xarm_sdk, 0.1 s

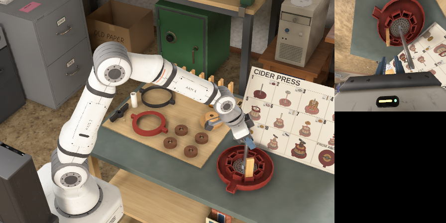R 464 -443 201, 28 -36 -89, 80 60 0, 23. Base. Camera -603 -826 1303, 63 42 -65, 52 -85 -5
arm.set_servo_cartesian([464.3, -443.1, 201.2, 179.8, 27.4, 127.0])
arm.set_gripper_position(176)
base.move(0.0, 0.0, 0.0)

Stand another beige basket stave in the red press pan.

arm.set_servo_cartesian([473.9, -427.7, 252.0, 179.8, 27.4, 129.0])
